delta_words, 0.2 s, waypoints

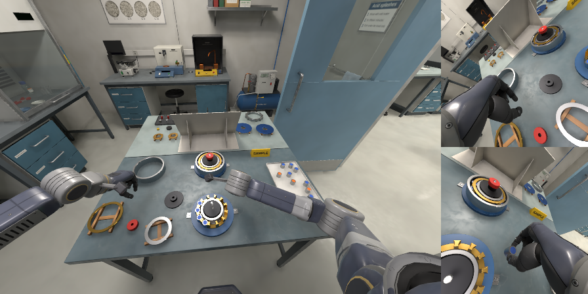R 61 583 381, 0 100 0, 20 0 98, 9, tips 15 31 124, 15 65 125, 7 45 63, -10 42 56, -22 41 51. L -342 509 318, 0 100 0, -9 0 -100, 6, tips 15 -32 125, 16 -62 125, 6 -44 74, -10 -40 66, -22 -39 60. Base. Camera 681, 0 66 76, 100 0 0

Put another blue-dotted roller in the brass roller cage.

R left 52 up 5 near 6 ccw 2 close 9t501514496i502486496m500500500r500500500l500500500 L right 0 close 1t500500499i500500500m500500500r500500499l500500500 B500500500
